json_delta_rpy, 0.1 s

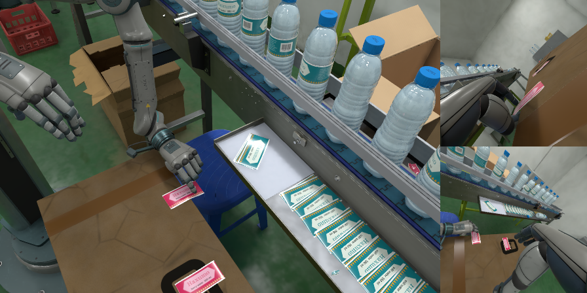R 500 0 349, 0 0 -100, 93 36 0, 93, tips 15 -10 122, 21 103 119, 4 105 123, -13 105 119, -28 101 98. L 618 211 1, 65 -10 -75, -71 26 -65, 2, tips 20 -34 121, 20 -66 122, 6 -36 87, -8 -31 78, -19 -32 71. Camera 985 -183 765, -38 54 -75, 82 58 0

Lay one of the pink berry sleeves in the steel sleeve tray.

{"left": {"position": {"x": 0.0, "y": 0.0, "z": 2.0}, "grip": 0.01, "thumb": {"thumb_x": 0.3, "thumb_y": -1.7, "thumb_z": 0.0}, "index": {"index_x": 0.4, "index_y": 1.1, "index_z": -0.2}}}
